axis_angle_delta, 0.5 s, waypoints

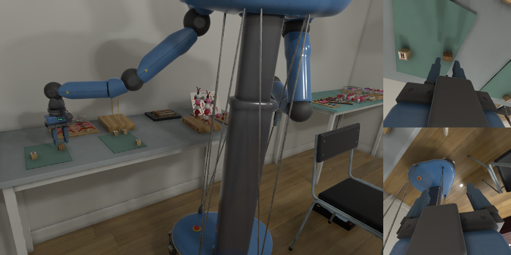R 219 -216 93, 0 0 -100, 0 -100 0, 94. L 9 793 51, 0 0 -100, 64 -77 0, 32. Base. Camera -1047 325 512, 94 -10 -34, -8 -100 6

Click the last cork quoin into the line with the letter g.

right position: 0.0 0.0 0.0
left position: 0.0 0.0 -2.1; rotation: 0.15 0.03 -0.99 0.4
base: 0.0 0.0 0.0
